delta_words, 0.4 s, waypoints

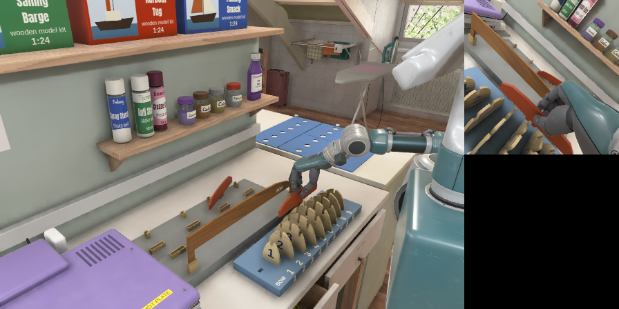R 202 535 881, -15 99 -1, -90 -13 42, 0, tips 16 40 124, 21 57 126, 4 53 125, -13 49 121, -28 59 109. Base. Camera 686, 0 42 91, 100 0 0

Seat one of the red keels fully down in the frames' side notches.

R right 1 down 10 close 1t501521491i499488496m501495497r501497499l500500500 B500500500
